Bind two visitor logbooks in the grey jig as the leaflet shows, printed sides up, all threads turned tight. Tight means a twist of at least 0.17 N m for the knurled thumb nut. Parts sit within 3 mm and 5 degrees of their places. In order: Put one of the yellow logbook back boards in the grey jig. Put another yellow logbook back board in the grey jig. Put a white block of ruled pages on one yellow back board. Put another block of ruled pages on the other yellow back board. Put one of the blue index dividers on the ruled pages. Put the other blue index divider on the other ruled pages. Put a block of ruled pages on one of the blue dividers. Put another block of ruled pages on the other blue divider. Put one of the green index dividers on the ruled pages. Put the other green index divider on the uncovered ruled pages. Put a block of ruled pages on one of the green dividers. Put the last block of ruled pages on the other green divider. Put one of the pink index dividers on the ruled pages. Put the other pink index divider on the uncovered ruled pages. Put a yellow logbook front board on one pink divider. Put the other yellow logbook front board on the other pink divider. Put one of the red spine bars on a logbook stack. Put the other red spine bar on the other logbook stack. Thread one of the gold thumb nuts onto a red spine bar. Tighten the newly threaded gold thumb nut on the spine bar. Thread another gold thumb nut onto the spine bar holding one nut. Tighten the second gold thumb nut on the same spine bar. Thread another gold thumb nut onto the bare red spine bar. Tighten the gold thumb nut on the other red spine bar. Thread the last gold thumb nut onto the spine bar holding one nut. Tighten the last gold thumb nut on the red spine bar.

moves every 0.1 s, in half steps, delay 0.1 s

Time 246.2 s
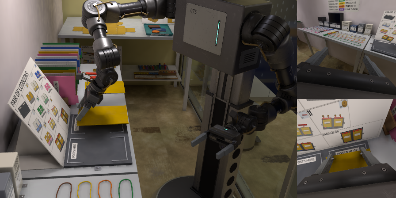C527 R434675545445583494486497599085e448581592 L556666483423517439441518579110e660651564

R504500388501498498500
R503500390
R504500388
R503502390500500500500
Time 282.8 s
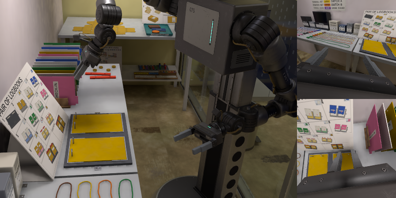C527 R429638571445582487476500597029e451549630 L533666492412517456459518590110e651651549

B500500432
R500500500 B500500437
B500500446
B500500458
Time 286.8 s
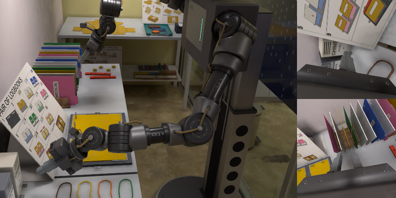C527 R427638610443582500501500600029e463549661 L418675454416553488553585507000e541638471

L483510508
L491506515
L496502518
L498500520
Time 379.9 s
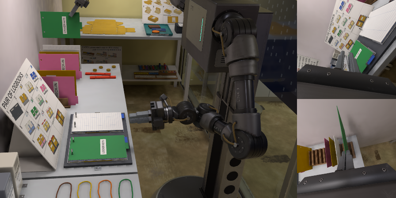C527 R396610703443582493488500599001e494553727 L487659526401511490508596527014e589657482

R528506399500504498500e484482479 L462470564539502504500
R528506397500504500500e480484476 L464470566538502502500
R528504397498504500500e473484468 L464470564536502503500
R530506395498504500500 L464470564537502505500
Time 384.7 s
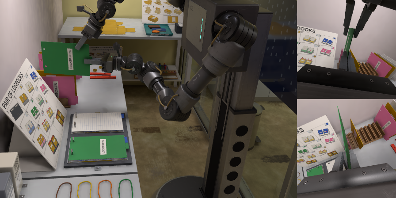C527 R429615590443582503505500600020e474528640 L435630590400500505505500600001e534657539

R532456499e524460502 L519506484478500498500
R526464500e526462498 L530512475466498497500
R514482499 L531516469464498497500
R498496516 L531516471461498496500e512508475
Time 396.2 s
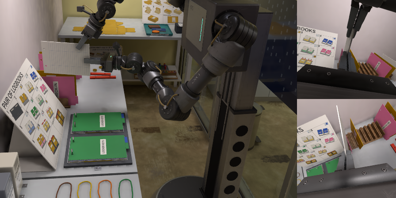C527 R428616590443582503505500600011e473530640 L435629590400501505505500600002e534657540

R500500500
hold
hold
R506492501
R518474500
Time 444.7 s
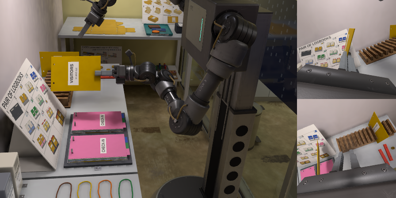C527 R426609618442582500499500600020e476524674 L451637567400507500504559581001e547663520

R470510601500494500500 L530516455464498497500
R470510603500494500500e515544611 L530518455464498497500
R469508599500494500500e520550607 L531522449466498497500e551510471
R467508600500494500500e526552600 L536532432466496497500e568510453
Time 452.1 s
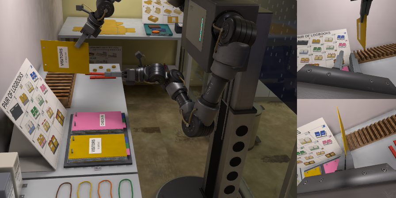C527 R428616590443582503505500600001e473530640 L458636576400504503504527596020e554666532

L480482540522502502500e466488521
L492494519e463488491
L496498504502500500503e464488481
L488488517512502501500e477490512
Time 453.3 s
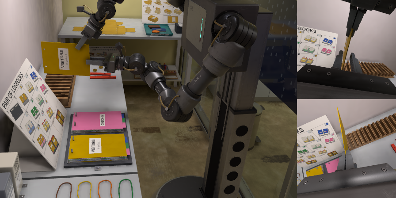C527 R428616589443582503505500600001e473530640 L436630589400500505505500600023e535658539

hold
L500500498
L500500496500500500477
hold
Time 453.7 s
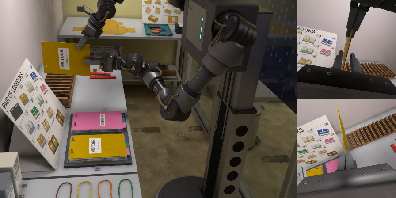C527 R428616590443582503505500600001e473530640 L435629590400500505505500600023e534657539

hold
L502500502
hold
hold
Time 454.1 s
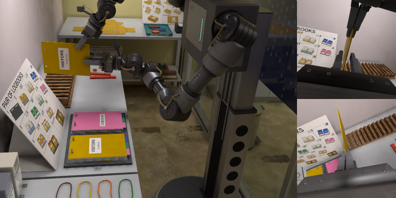C527 R428616590443582503505500600001e473530640 L435629590400500505505500600022e534657539

hold
hold
hold
hold
hold
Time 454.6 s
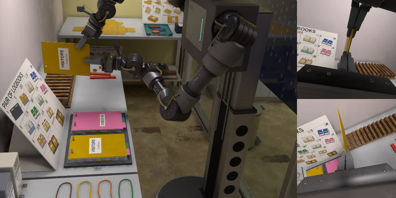C527 R428616590443582503505500600001e473530640 L435629590400500505505500600001e534657539

hold
hold
hold
R500500500500500500519
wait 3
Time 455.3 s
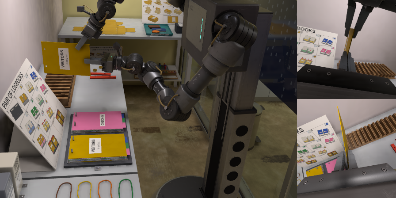C527 R428616590443582503505500600020e473530640 L435630590400500505505500600001e534657539

hold
hold
R506492499
R518474498
R528460497 L506502495494500499500e497498490
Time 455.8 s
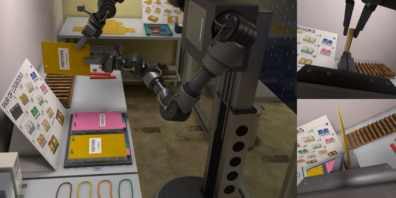C527 R430614590443582503505500600020e474528640 L435630590400500505505500600001e534657539

R532456499e532452497 L519506484478498498500e502502480
R526464500e534452495 L530512475466498497500
R514480499 L531516471464498497500
R502502518500500498500 L529516471462498498500
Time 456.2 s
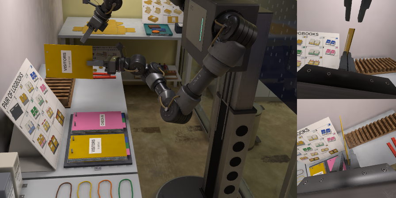C527 R435607589442582503505500600020e479520640 L441632585400503504505521598001e536659535

R492522559499500494500 L527516471462498498500
R489534595499500492500 L530516473461498496500
R490538609499498492500 L530516475461498496500e529514493
R494536607499498494500 L530514475462496498500e540518500
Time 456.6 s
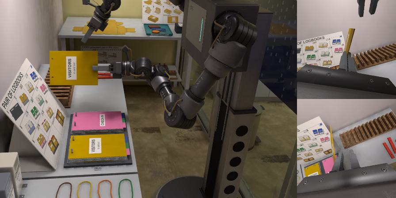C527 R433614609447585502504500600020e475523656 L447636579400507501505551586001e540661531

R496536603499498494500 L531516471462496498500e540518500
R494536601501498492500 L531518471464498497500e546518502
R492536603501498492500 L528520473464498497500e546518500
R492536605499498492500 L528524475462498498500e546516500
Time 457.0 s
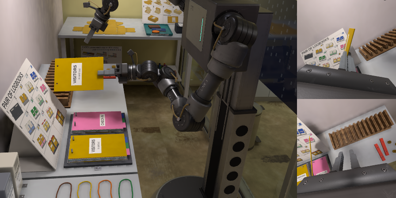C527 R432620628451587502503499600020e474529679 L453639573400509498505570571001e550665531

R492536605499500492500e512548609 L530528475462498498500e552516499
R494536603501500492500e516556607 L534532473462496498500e551514491
R494536601501498494500e524562606 L537540470462498498500e546510478
R492536601499498494500e532566603 L537550468464498497500e543510468
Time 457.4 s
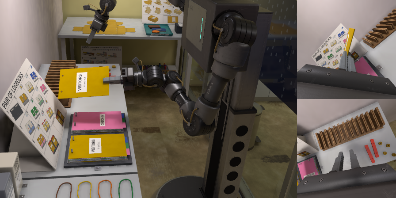C527 R430628650455590501501499600020e478541702 L460646568401510493506587549001e560668529

R492536605499500494500 L537558470464498497500e543508466
R494536605499500492500 L536558474462498498500e539504468
R498536601501498492500e545556576 L536558474462498498500e542504472
R503534596501498494500 L534558473464498497500e553504485
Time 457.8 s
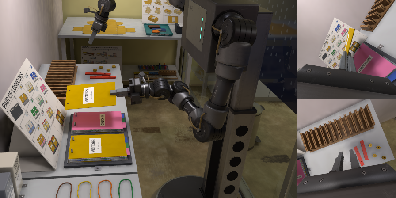C527 R428636672461592500500500600020e487553720 L468659562401510489507597522001e569669522

R509534596499498494500 L532558475464498497500e553504491
R519532593499500494500 L526554479470498497500
R530532587499502492500 L517548488482498498500
R540532583499504490503e553544547 L507536493
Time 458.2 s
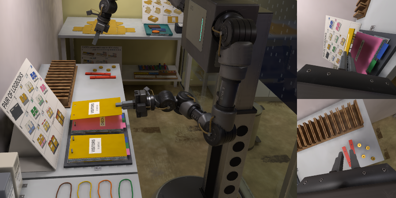C527 R432643692465594500500500600020e498561732 L473670558401509486509600501001e578670520

R548532578499508488500e554538543 L502518498
R560532577499510488506
R569530570499512488500
R579528565499512488503
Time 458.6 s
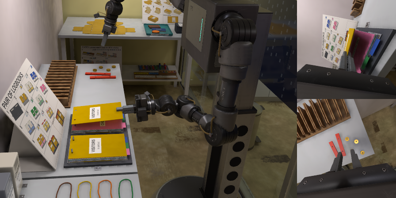C527 R444650708474596501507501600026e511569741 L473673557402509485509600501001e578670519

R586528562499512486500
R590528562499512486503
R590528560499512486500
R592528559499512486500
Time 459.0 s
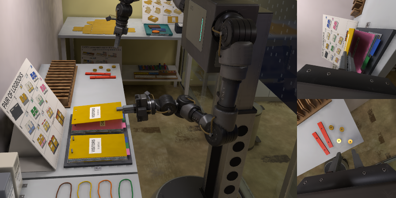C527 R463656722483599501516501599032e527576748 L473672557402509485509600501001e578670519

R594528559499512486500
R592528557499512488505e576518515
R592528559499512488500e572500513
R592526559499512486503e567486510
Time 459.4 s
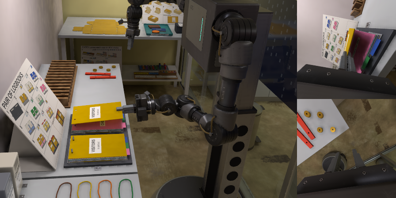C527 R482662734492600501524501597037e543580752 L473672557402509485509600501001e578669519

R594526559499512486500e565484506
R573520547499510490500e549480503
R537510525e522484502
R509502507
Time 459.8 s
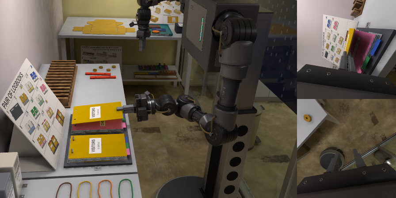C527 R498666744499600500531500595040e553576752 L474672557402509485509600501001e578669519

hold
R500500498
hold
hold
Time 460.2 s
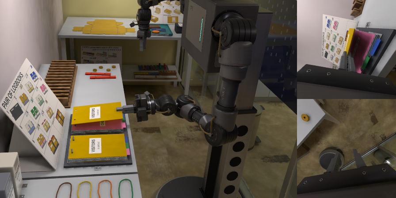C527 R497666744500600500531500595040e553576752 L473672557402509485509600501001e578670519

R502500500 L502498500
R502500500
hold
hold
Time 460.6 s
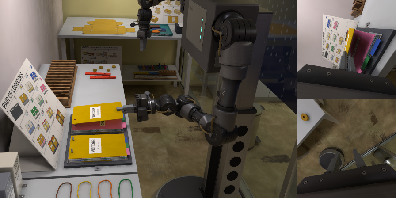C527 R498667744500600500531500595040e554576752 L474672557402509485509600501001e578670519

R500500500 L500506498500500502500
L500512498
L500514498
L500512500
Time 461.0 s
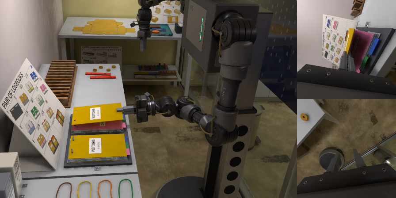C527 R498667744500600500531500595040e554576752 L473674557401509485508600501001e579670519

L498508500
L498506500
L502506500
L504508500
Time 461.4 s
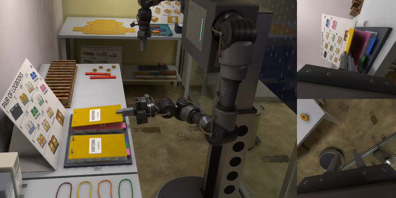C527 R498667744500600500531500595040e554576752 L473676557401509485508600501001e579670519

L502512500
L500514498
L500510500
L500506502
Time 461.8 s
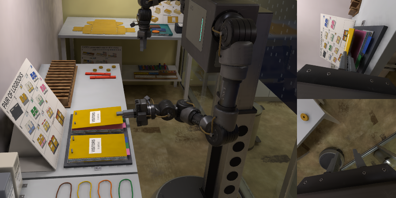C527 R498667744500600500531500595040e554576752 L473678557401508485508600501001e579670519

hold
L500500498500500498500
L500500498
L502500498
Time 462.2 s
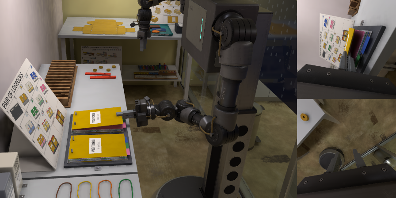C527 R498667744500600500531500595040e554576752 L473679557402510485509600501001e579670519

hold
L500500500
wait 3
L500498500500500500513
hold
hold
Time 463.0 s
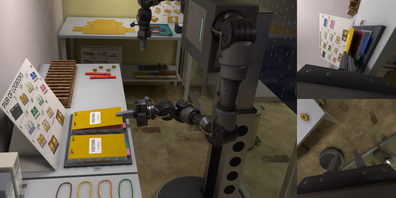C527 R498667744500600500531500595040e554576752 L473679557402510485510600501001e579670520

hold
hold
hold
L516500500
L541500504
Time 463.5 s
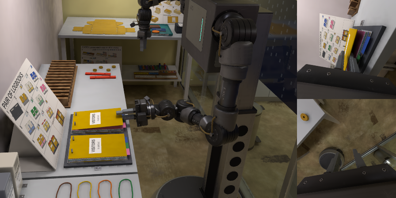C527 R498667744500600500531500595040e554576752 L474679557402509485509600501014e580670519

L559498506500500500503
L565490504
L562472492500500500514
L556448479e558490480
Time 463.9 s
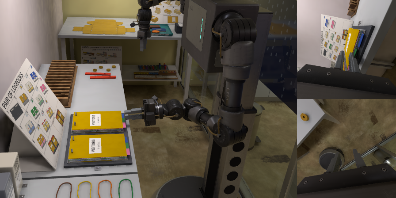C527 R498667744500600500531500595040e554576752 L486677558402510486510600501024e590669518

L553432467500500500512e562488478
L553426463e556486475
L542442472e538490480
L521470486
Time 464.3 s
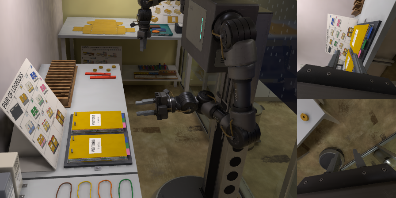C527 R498667744500600500531500595040e554576752 L497663552402510486510599501040e601666513

hold
hold
hold
hold
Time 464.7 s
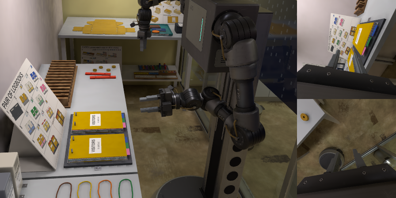C527 R498667744500600500531500595040e554576752 L498661551402510486510600501040e602666513

hold
B500500506
B500500516
B500500529
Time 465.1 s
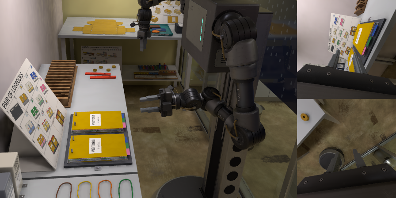C527 R496667743499600500530500596040e550576752 L499661550402510484510600501040e604666513

R498500496 B500500540
L500500496 B500500550
R498498498 B500500558
B500500566
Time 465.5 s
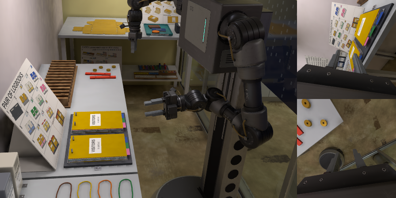C527 R478667730499600500517500599040e528576745 L506661539405510472510600502040e616666517

R498500498 B500500571
L502502498 B500500574
B500500576
B500500576
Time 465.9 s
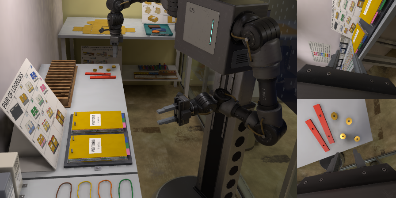C527 R451667703499600500495500600040e496576728 L521661523413510452509600504040e633666525

R502498501500498500500 B500500575
B499500570
L500498500 B499500565
B500500558
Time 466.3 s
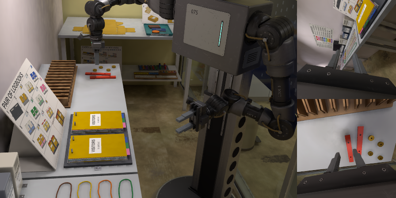C527 R431667671500600500472500596040e470576706 L539661510426510433508600506040e648666538

B500500549
B500500539
R501500503 L499500502 B500500528
R502500504500502500500 L499500502 B500500517
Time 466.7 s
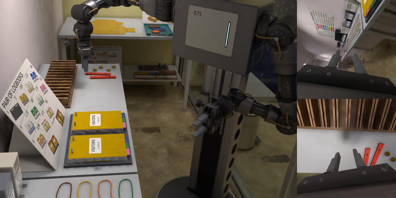C527 R422667648500600500459500591040e457576691 L552661505436510424507600507040e654666546

R502500504 L499500502 B501500504
B509500487
B520500469
R498502499 L495502496 B531499452
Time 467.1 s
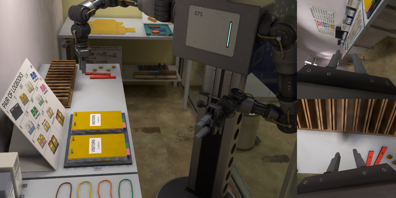C527 R421666648499600500460500592040e457576691 L550661504436509424506600507040e650666541

B538498441
R497502501 B541498437
B539498441
B532498451
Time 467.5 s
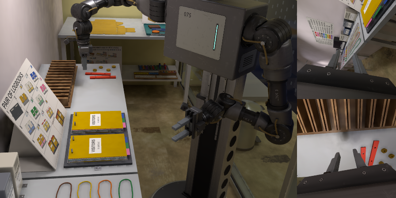C527 R421667662500600500476499597040e466576699 L523661497424510436508600506040e628666517

B522499466
R502498501 B510500486
R501498498 L506498500
hold
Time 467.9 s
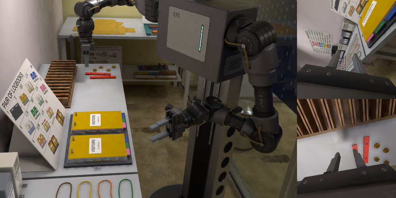C527 R422667670500600500485500599040e469576702 L509661497418510443508599505040e619666510

R503498499
hold
hold
hold
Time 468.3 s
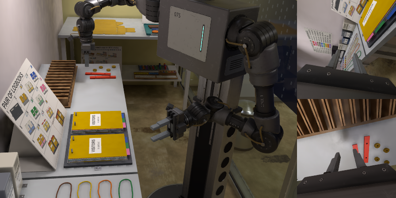C527 R422667669500600500484500599040e468576702 L510661497419510443508600505040e620666510

hold
R528510515e523488513
R554520532500498500500e544480519
R566524539e558484527
